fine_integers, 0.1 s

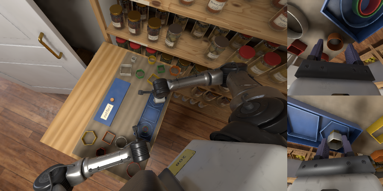R 306 -244 74, 0 0 -100, 83 -56 0, 38. L 166 17 61, 0 0 -100, -61 -79 0, 63. Base. Camera 199 -35 795, 23 -21 -95, -67 -74 0
30629,-24408,7434,-27765,-14639,-43,3803,16584,1731,6052,-29729,10075,85,6307,0,0,0

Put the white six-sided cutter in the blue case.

30630,-24405,5435,-27810,-14603,3,2503,16444,1723,4652,-29742,10040,99,6307,0,-2,0
